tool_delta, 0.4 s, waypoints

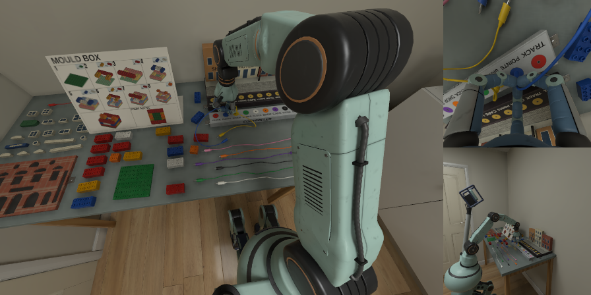R 18 497 478, 0 100 1, -59 0 81, 1, tips 0 -8 132, 6 4 133, -8 5 133. Base. Camera 553, 0 87 50, 100 0 0

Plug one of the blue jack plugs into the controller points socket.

R501500515501500500499t500512492i485491486m517490486 B500500500
